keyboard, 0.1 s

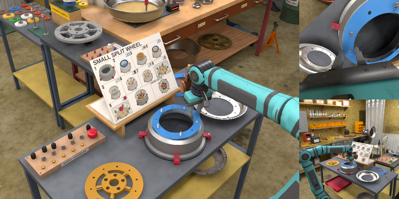R 209 888 1092, -3 99 14, -90 3 -44, 33. Base. Camera 986, 1 60 80, 100 -2 0

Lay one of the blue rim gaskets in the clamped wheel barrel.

> f3 x2
